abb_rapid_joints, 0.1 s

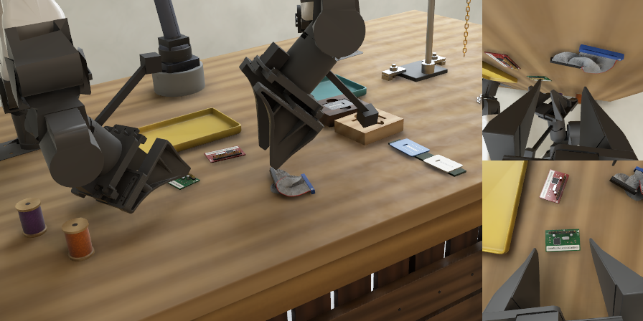R joints -7 21 115 55 54 62, 346 -204 893, -8 60 -79, 96 26 10, 73. L joints 37 56 44 66 48 -69, 434 -85 905, -26 -65 -72, 93 -37 -1, 59. Camera 1060 -512 1265, -77 46 -44, 55 83 -8
T_ROB_R: MoveAbsJ [-7.4,21.2,115.3,54.5,53.9,62.0], vmax, fine, tool0;
T_ROB_R: g_MoveTo 73.4;
T_ROB_L: MoveAbsJ [36.8,55.9,44.2,65.9,47.5,-69.1], vmax, fine, tool0;
T_ROB_L: g_MoveTo 58.6;

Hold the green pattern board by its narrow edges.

T_ROB_R: MoveAbsJ [-7.5,20.6,116.6,54.1,54.3,68.4], vmax, fine, tool0;
T_ROB_R: g_MoveTo 73.3;
T_ROB_L: MoveAbsJ [36.8,55.9,44.2,65.6,47.4,-71.4], vmax, fine, tool0;
T_ROB_L: g_MoveTo 58.5;
